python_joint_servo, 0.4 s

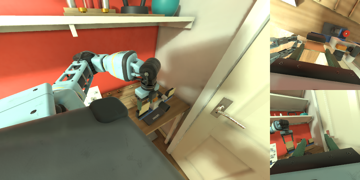R joints 86 70 -121 129 77 57 155, 387 -176 262, 63 69 36, 74 -67 -1, 62. L joints 112 65 -89 128 -85 95 -28, 364 288 253, 0 4 -100, 100 -2 0, 71. Torso joints 482. Base. Head 51 39. Camera 114 67 615, 49 61 -63, 78 -63 0
right.servo_j([1.509, 1.220, -2.108, 2.249, 1.347, 0.993, 2.709])
right.gripper.move(0.062)
left.servo_j([1.954, 1.135, -1.561, 2.240, -1.488, 1.658, -0.481])
left.gripper.move(0.071)
torso.move(0.482)
base.move(0.000, 0.000, 0.000)
head.move(0.889, 0.676)

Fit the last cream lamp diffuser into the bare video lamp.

left.servo_j([1.936, 1.137, -1.568, 2.239, -1.509, 1.644, -0.488])
left.gripper.move(0.061)
